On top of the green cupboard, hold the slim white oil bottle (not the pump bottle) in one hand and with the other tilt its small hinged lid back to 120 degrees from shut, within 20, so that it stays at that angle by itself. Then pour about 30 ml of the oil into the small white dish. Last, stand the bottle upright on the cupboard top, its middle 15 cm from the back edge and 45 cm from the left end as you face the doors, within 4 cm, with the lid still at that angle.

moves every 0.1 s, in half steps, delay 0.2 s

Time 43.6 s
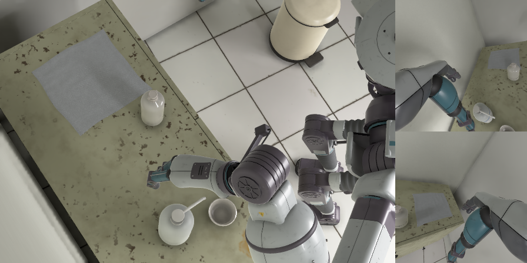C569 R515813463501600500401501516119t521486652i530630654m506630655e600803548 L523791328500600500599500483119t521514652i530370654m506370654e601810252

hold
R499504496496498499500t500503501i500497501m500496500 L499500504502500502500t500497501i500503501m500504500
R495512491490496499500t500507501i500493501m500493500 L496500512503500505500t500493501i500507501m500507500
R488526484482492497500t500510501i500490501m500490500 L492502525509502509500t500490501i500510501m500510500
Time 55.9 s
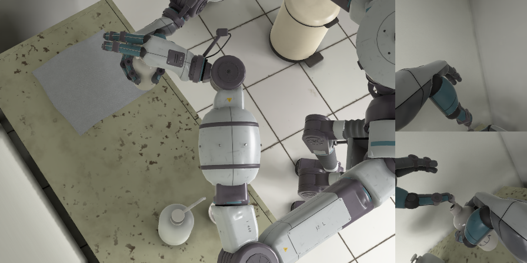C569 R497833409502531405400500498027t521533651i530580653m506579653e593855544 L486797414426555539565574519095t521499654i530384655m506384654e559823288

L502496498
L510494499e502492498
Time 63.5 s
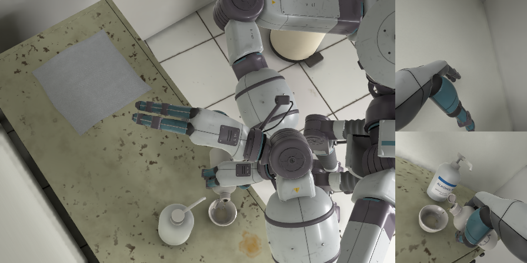C569 R552880352480598508402479503027t521533651i531580653m506580653e557815456 L509756354426555539564574519119t521514652i530372654m506370655e602816251

hold
hold
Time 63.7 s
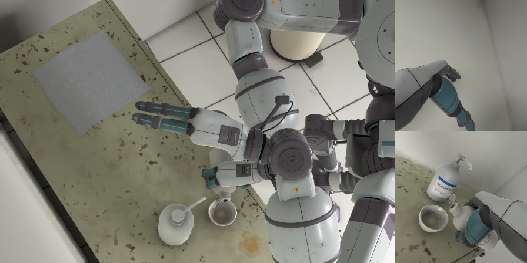C569 R552880352480598508402479503027t521533651i531580653m506580653e557815456 L509756354426555539564574519119t521514652i530372654m506370655e602816251

R500498500504500499500
R500496500508502499500
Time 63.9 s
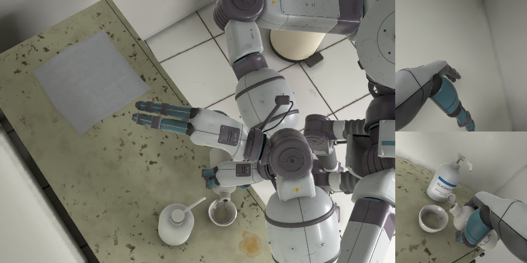C569 R552880352480598508402479503027t521533651i531580653m506580653e557815456 L509756354426555539564574519119t521514652i530372654m506370655e602816251

hold
hold
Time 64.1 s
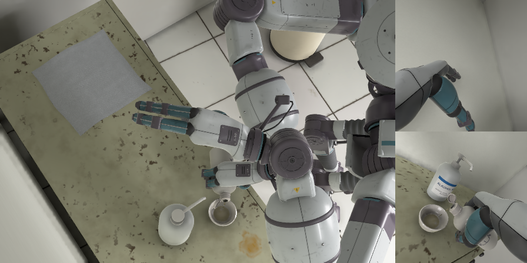C569 R552880352480597511402480503027t521533651i531580653m506580653e557815455 L509756354426555539564574519119t521514652i530372654m506370655e602816251

hold
hold
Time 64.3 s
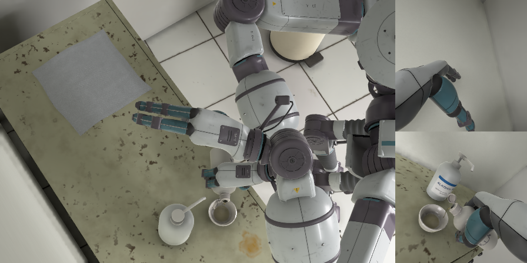C569 R552880352480597512402480503027t521533651i531580653m506580653e557815454 L509756354426555539564574519119t521514652i530372654m506370655e602816251

hold
hold
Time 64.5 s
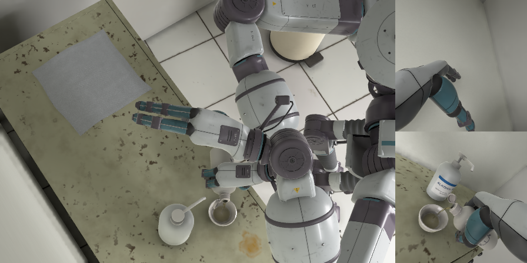C569 R552880352480597512402480503027t521533651i531580653m506580653e557815454 L509756354426555539564574519119t521514652i530372654m506370655e602816251

hold
hold
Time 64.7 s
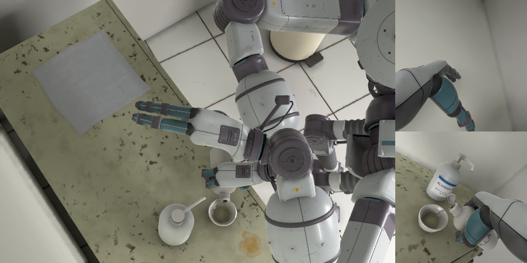C569 R552880352480597512402480503027t521533651i531580653m506580653e557815454 L509756354426555539564574519119t521514652i530372654m506370655e602816251

hold
hold
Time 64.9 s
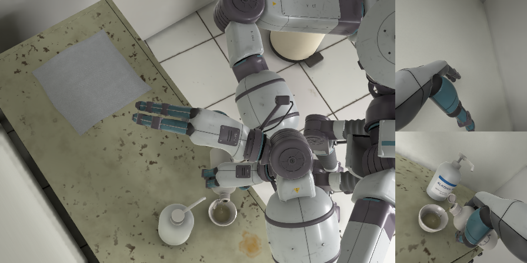C569 R552880352480597512402480503027t521533651i531580653m506580653e557815454 L509756354426555539564574519119t521514652i530372654m506370655e602816251

hold
R502496502500498500500
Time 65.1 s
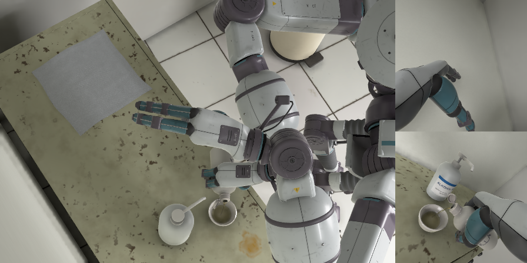C569 R552880352480597512402480503027t521533651i531580653m506580653e557815454 L509756354426555539564574519119t521514652i530372654m506370655e602816251

hold
hold
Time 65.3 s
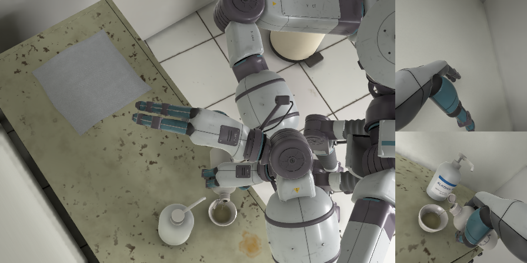C569 R552880352480597511402480503027t521533651i531580653m506580653e557815454 L509756354426555539564574519119t521514652i530372654m506370655e602816251

hold
hold
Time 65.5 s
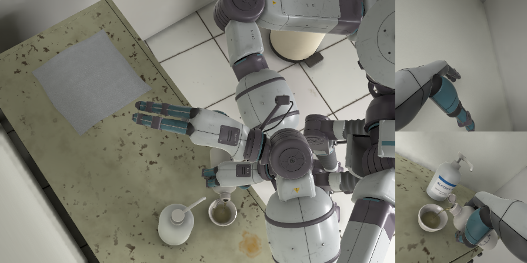C569 R552880352480597511402480502027t521533651i531580653m506580653e557815455 L509756354426555539564574519119t521514652i530372654m506370655e602816251

hold
hold
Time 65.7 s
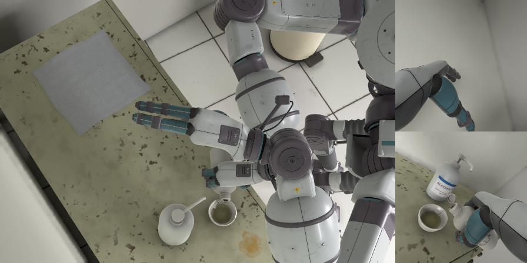C569 R552880352480597511402480502027t521533651i531580653m506580653e557815455 L509756354426555539564574519119t521514652i530372654m506370655e602816251

hold
hold
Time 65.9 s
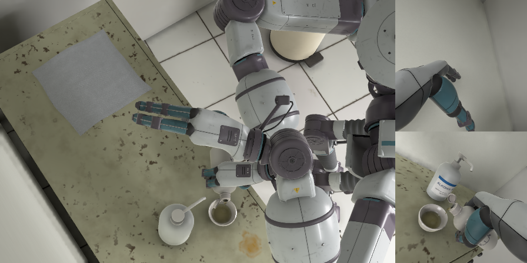C569 R552880352480597511402480502027t521533651i531580653m506580653e557815455 L509756354426555539564574519119t521514652i530372654m506370655e602816251

hold
hold
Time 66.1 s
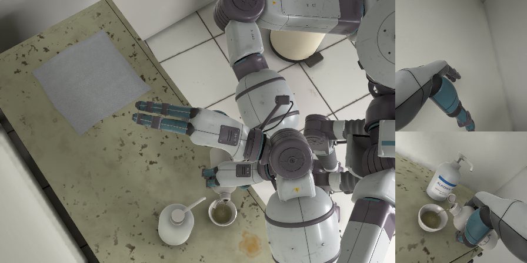C569 R552880352480597511402480502027t521533651i531580653m506580653e557815455 L509756354426555539564574519119t521514652i530372654m506370655e602816251

R500498500502502500500
R500498498504502501500
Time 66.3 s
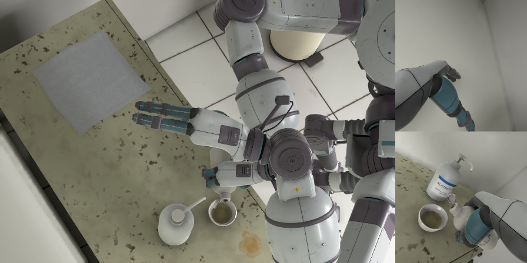C569 R552880352480597511402480502027t521533651i531580653m506580653e557815455 L509756354426555539564574519119t521514652i530372654m506370655e602816251

hold
hold
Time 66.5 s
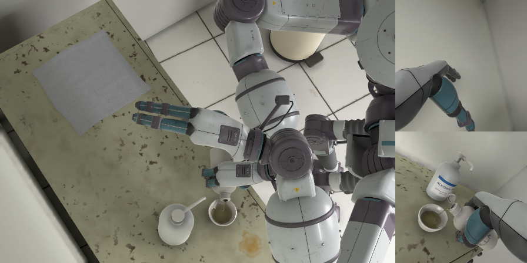C569 R552880352480597512402479503027t521533651i531580653m506580653e557814454 L509756354426555539564574519119t521514652i530372654m506370655e602816251

hold
hold
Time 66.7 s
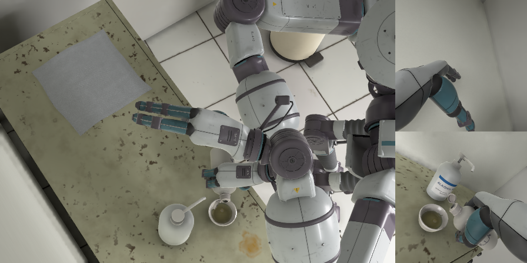C569 R552880352480597513402479503027t521533651i531580653m506580653e557814453 L509756354426555539564574519119t521514652i530372654m506370655e602816251

hold
hold
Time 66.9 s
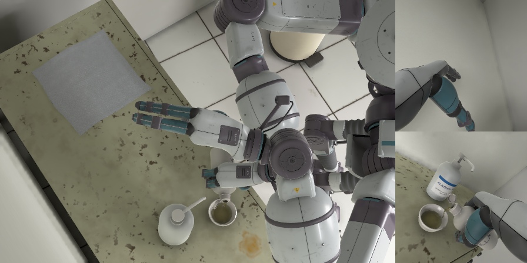C569 R552880352480597513402479503027t521533651i531580653m506580653e557814453 L509756354426555539564574519119t521514652i530372654m506370655e602816251

hold
hold
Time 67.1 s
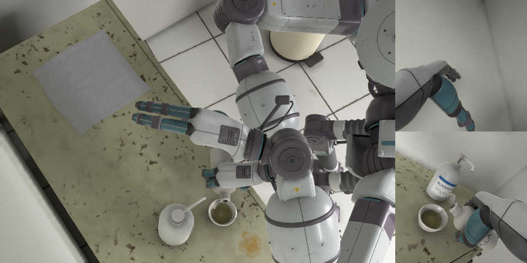C569 R552880352480597513402479503027t521533651i531580653m506580653e557814453 L509756354426555539564574519119t521514652i530372654m506370655e602816251

hold
R500496502
